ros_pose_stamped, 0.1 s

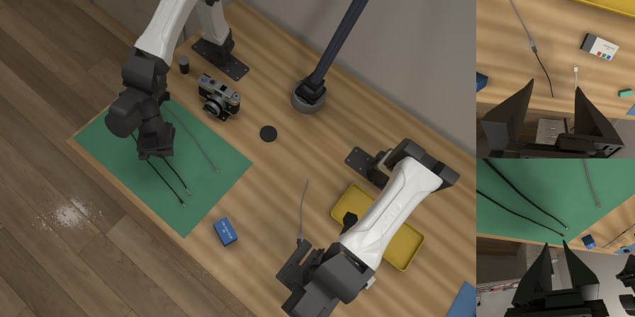R 429 -156 90, 24 45 -86, -74 66 13, 26. L 399 297 108, -6 2 -100, 0 100 2, 75. Camera 611 180 911, -33 -21 -92, -65 76 5
right_pose: {position: {x: 0.4291, y: -0.1560, z: 0.0901}, orientation: {x: -0.379, y: 0.887, z: 0.164, w: 0.208}}
right_gripper: {position: 0.0262}
left_pose: {position: {x: 0.3988, y: 0.2970, z: 0.1078}, orientation: {x: -0.002, y: -1.000, z: -0.011, w: 0.028}}
left_gripper: {position: 0.0750}

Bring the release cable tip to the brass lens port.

right_pose: {position: {x: 0.4374, y: -0.1278, z: 0.0837}, orientation: {x: -0.443, y: 0.842, z: 0.187, w: 0.245}}
